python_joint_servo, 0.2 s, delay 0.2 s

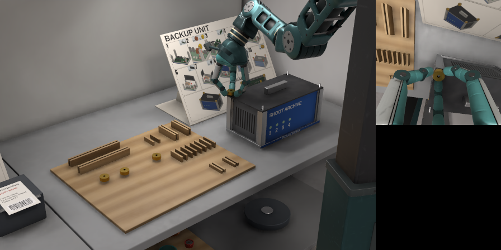R joints -9 32 64 40 -95 93, 539 143 140, 1 0 -100, 17 -99 0, 24, tips 0 -21 151, 18 11 151, -17 10 151. Torso joints 812. Base. Camera -926 557 816, 87 -17 -46, -19 -98 -1
arm.servo_j([-0.155, 0.562, 1.124, 0.699, -1.661, 1.632])
arm.gripper.move(0.024)
arm.move_thumb(0.000, -0.021, 0.151)
arm.move_index(0.018, 0.011, 0.151)
arm.move_middle(-0.017, 0.010, 0.151)
torso.move(0.812)
base.move(0.000, 0.000, 0.000)

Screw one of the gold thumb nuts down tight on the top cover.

arm.servo_j([-0.168, 0.686, 0.894, 0.661, -1.850, 1.244])
arm.gripper.move(0.005)
arm.move_thumb(0.000, -0.007, 0.145)
arm.move_index(0.000, -0.001, 0.140)
arm.move_middle(0.002, -0.002, 0.140)
